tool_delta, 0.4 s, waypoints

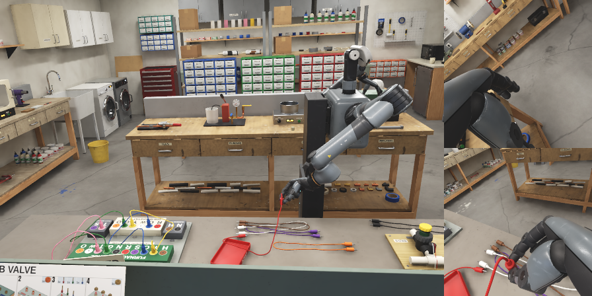R 221 697 1288, -68 68 -26, -19 18 96, 0, tips 15 36 123, 25 58 125, 6 45 63, -14 43 57. L 962 509 2290, 0 100 0, -99 0 12, 96, tips 17 13 122, 29 -106 123, 6 -107 125, -18 -107 121. Base. Camera 868, -2 33 94, 100 5 0

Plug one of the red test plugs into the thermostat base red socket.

R499500500500500500501t504507498i499493497m500500500r500499501 L499499500 B500500500
